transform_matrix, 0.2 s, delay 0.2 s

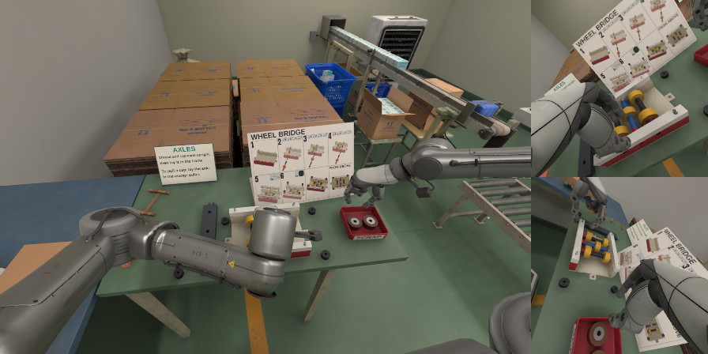R 500 -375 151, 0 0 -100, 56 83 0, 19, tips 15 26 134, 16 76 135, 7 47 80, -10 43 71. L 443 -90 134, 0 -1 -100, -100 4 0, 35, tips 14 -25 134, 25 -76 136, 7 -76 135, -11 -44 69. Base. Camera 136 -18 664, 71 -13 -69, -18 -98 0
right matrix: -0.831 0.556 0.000 0.500 0.556 0.831 0.002 -0.375 0.001 0.001 -1.000 0.151; gripper: 0.019; thumb: 0.015 0.026 0.134; index: 0.016 0.076 0.135; middle: 0.007 0.047 0.080; ring: -0.010 0.043 0.071
left matrix: -0.040 -0.999 0.004 0.443 -0.999 0.040 -0.012 -0.090 0.012 -0.004 -1.000 0.134; gripper: 0.035; thumb: 0.014 -0.025 0.134; index: 0.025 -0.076 0.136; middle: 0.007 -0.076 0.135; ring: -0.011 -0.044 0.069
base: 0.000 0.000 0.000

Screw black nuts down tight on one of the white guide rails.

right matrix: -0.831 0.556 0.001 0.500 0.556 0.831 0.002 -0.374 0.001 0.002 -1.000 0.152; index: 0.016 0.075 0.135; middle: 0.007 0.048 0.080
left matrix: -0.040 -0.999 0.001 0.443 -0.999 0.040 -0.009 -0.090 0.009 -0.001 -1.000 0.144; gripper: 0.034; thumb: 0.014 -0.026 0.134; index: 0.025 -0.077 0.136; ring: -0.011 -0.044 0.071
